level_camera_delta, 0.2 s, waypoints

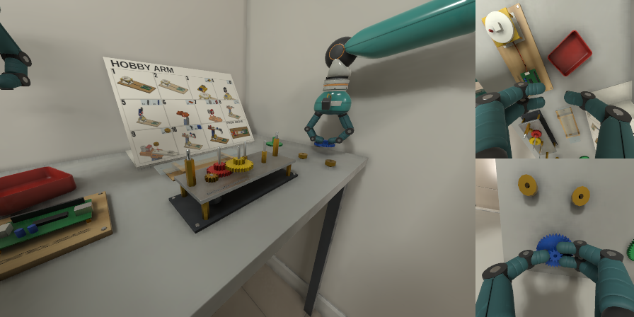R 266 122 472, 1 100 0, -80 1 59, 10, tips 0 -16 129, 12 11 130, -12 13 131. L -313 -15 220, 0 100 0, -32 0 95, 26, tips 0 22 129, 12 -21 131, -12 -21 131. Base. Camera 938, 0 34 94, 100 0 0

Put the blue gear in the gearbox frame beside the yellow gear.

R435448454500500500490t500507497i500496498m500492496 L500500500500500500501t500501500i500500500m500500500 B499500500
